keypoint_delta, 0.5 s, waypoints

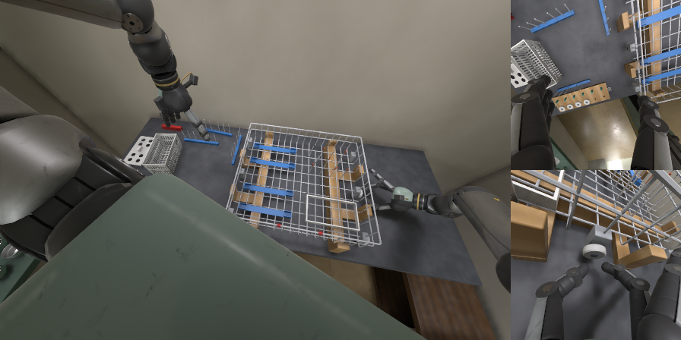R 482 680 300, -68 59 44, 13 -50 86, 18, tips 0 -19 145, 23 104 128, 0 16 146, -23 101 131. L -219 396 411, 0 100 0, 84 0 -54, 126, tips 0 76 145, 23 -74 147, 0 -74 147, -23 -74 147. Base. Camera 733, 0 85 53, 100 0 0

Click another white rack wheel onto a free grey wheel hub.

R499499500502494510498506489t500507498i500496504m500490497r500498501 L500501500 B500500500
